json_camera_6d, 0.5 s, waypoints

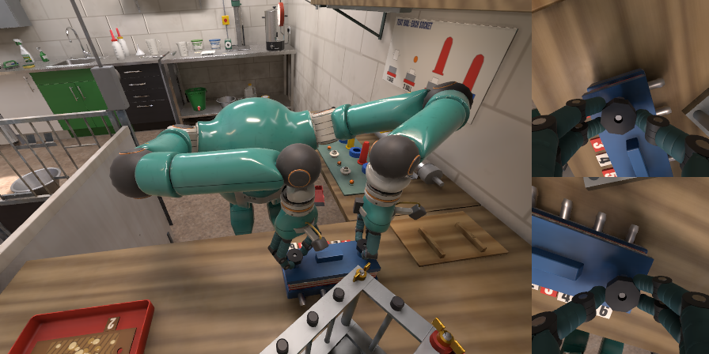R 65 170 523, 6 80 60, -86 34 -37, 26, tips 0 -22 145, 12 20 147, -12 22 147. L 221 153 534, 5 79 60, -24 60 -76, 26, tips 0 22 145, 12 -23 147, -12 -21 146. Base. Camera 552, -5 -80 -60
{"right": {"position": [0.065, 0.170, 0.523], "rotation": [0.500, 0.495, -0.711, -0.864, 0.339, -0.371], "gripper": 0.026, "thumb": [0.000, -0.022, 0.145], "index": [0.012, 0.020, 0.147], "middle": [-0.012, 0.022, 0.147]}, "left": {"position": [0.221, 0.153, 0.534], "rotation": [0.969, 0.104, -0.222, -0.239, 0.598, -0.765], "gripper": 0.026, "thumb": [0.000, 0.022, 0.145], "index": [0.012, -0.023, 0.147], "middle": [-0.012, -0.021, 0.146]}, "base": [0.000, 0.000, 0.000]}

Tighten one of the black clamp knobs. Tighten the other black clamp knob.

{"right": {"position": [0.065, 0.170, 0.523], "rotation": [-0.616, 0.506, -0.604, -0.785, -0.333, 0.522], "gripper": 0.011, "thumb": [0.000, -0.012, 0.142], "index": [0.012, 0.012, 0.144], "middle": [-0.012, 0.013, 0.144]}, "left": {"position": [0.220, 0.152, 0.535], "rotation": [0.140, 0.591, -0.795, -0.989, 0.128, -0.079], "gripper": 0.012, "thumb": [0.000, 0.014, 0.143], "index": [0.012, -0.014, 0.144], "middle": [-0.012, -0.013, 0.144]}, "base": [0.000, 0.000, 0.000]}
